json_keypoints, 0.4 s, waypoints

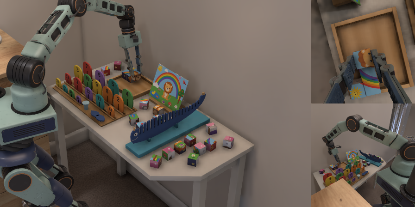R 600 277 85, 6 -27 -96, -97 -23 1, 35. Base. Camera -292 -1671 1312, 38 74 -55, 89 -45 1
{"arm": {"points": [593.1, 309.5, 200.8, 626.4, 283.8, 85.1, 573.0, 271.2, 85.5]}, "base": [0.0, 0.0, 0.000]}

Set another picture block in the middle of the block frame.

{"arm": {"points": [591.7, 311.1, 174.1, 620.5, 284.4, 58.5, 576.7, 274.0, 58.7]}}
